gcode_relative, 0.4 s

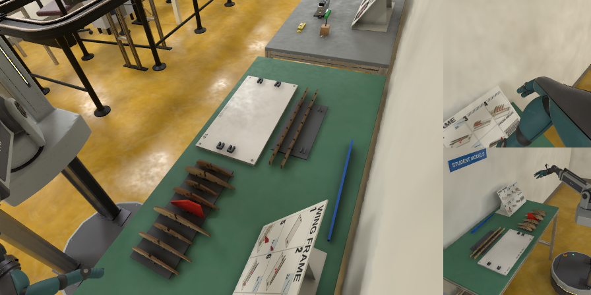R 667 -240 340, 66 50 -57, 55 -83 -10, 93, tips 15 -10 122, 24 103 119, 6 105 123, -9 32 79, -18 32 71. Base. Camera 938 -216 794, -36 57 -74, 90 41 -12

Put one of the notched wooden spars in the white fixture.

G91 G1 X-0.1 Y0.9 Z0.3
M100 (base) -19.7 80.6 0.1
